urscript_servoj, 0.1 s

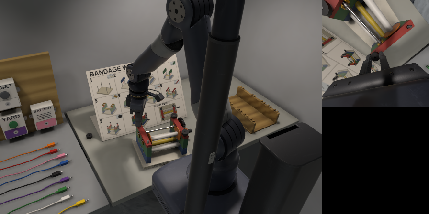R joints -17 30 108 0 42 140, 406 105 133, 0 0 -100, -84 55 0, 24. Torso joints 582. Base. Camera -409 462 851, 71 -39 -59, -46 -89 4
servoj([-0.2906, 0.5281, 1.8800, 0.0044, 0.7319, 2.4384])
rq_move(198)
set_torso([0.582])
set_base([0.000, 0.000, 0.0000])

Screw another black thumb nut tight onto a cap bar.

servoj([-0.2891, 0.5280, 1.8828, 0.0029, 0.7293, 2.9266])
rq_move(208)
set_base([0.000, 0.000, 0.0001])
